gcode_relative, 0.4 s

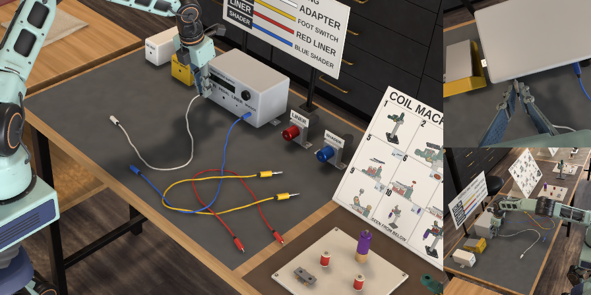R 691 55 54, 26 -1 -97, -3 -100 0, 11. Base. Camera -510 -1113 1175, 58 53 -62, 70 -72 5

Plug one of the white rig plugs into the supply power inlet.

G91 G1 X4.3 Y0.6 Z0.6 A0.0 B0.0 C0.0 S0.0
